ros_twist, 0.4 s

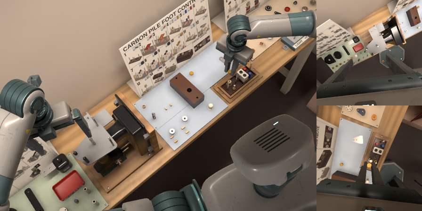R 551 -172 105, 0 0 -100, -86 -51 0, 17. L 361 451 400, 0 0 -100, 0 -100 0, 128. Base. Camera -54 238 1260, 44 -7 -90, -33 -94 -9

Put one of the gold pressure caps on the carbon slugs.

right_twist: {linear: {x: 0.012, y: -0.098, z: -0.060}, angular: {x: -0.01, y: 0.01, z: -0.31}}
right_gripper: {position: 0.000}
left_twist: {linear: {x: 0.000, y: -0.001, z: 0.000}, angular: {x: 0.00, y: 0.00, z: 0.00}}
left_gripper: {position: 0.128}
cmd_vel: {linear: {x: 0.000, y: 0.000}, angular: {z: 0.000}}
